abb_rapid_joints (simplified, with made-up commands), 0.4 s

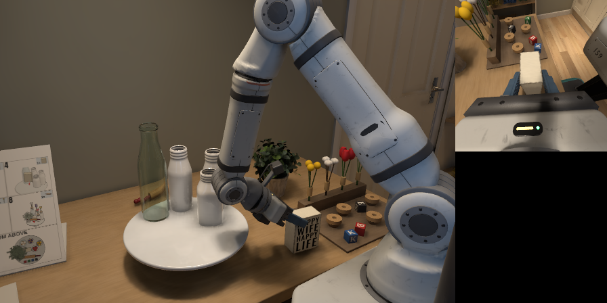R joints -29 35 133 -47 63 -11, 361 -1 104, -13 -81 -58, -99 15 0, 44. Torso joints 560. Base. Camera -209 559 591, 79 -49 -37, -53 -85 0
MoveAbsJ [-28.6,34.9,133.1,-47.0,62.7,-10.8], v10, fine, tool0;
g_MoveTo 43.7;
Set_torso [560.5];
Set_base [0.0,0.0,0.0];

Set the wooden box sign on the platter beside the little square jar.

MoveAbsJ [-34.7,25.9,128.6,-39.1,73.9,-19.3], v300, fine, tool0;
g_MoveTo 34.3;
Set_base [-0.1,0.0,0.0];
